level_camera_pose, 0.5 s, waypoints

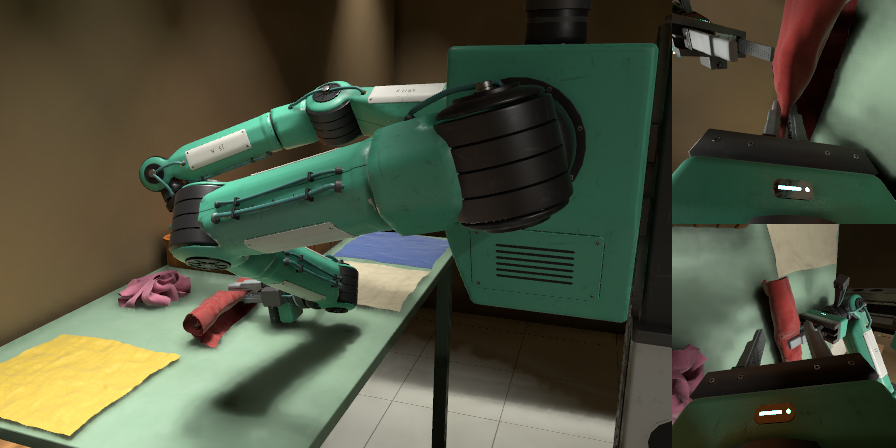R -218 389 1239, 63 73 -25, 68 -68 -26, 58. L -191 439 1164, -92 17 36, 16 99 -5, 10. Base. Camera 489, 0 26 97, 100 1 0
R445597560563573475568432474058 L452610541408517536516599495010 B500500500

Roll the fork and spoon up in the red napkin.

R453605552565571474566430474058 L452610541408516536516599495008
